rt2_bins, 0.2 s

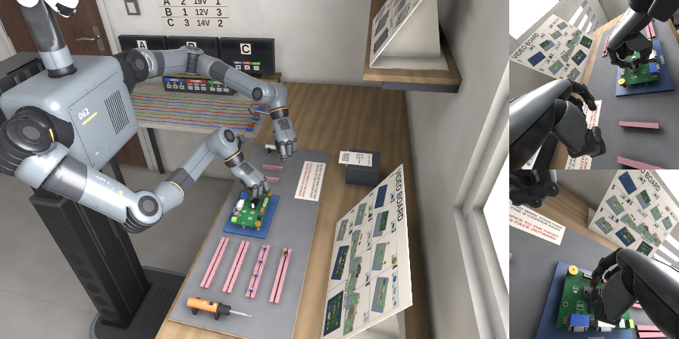R 480 147 863, 0 0 -100, 93 -38 0, 0, tips 17 35 107, 25 54 109, 6 45 63, -13 42 57. L 537 312 914, 0 -1 -100, -55 83 0, 16, tips 17 -23 108, 26 -69 109, 6 -44 75, -13 -40 66. Base. Camera 752 -691 1653, -24 75 -61, 96 26 -6

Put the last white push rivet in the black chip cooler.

0 129 128 126 118 129 128 255 128 128 128 128 128 128 128 128 128 128 128 128 128 128 128 128 128 128 212 128 128 128 128 128 128 128 128 128 128 128 128 128 128 128
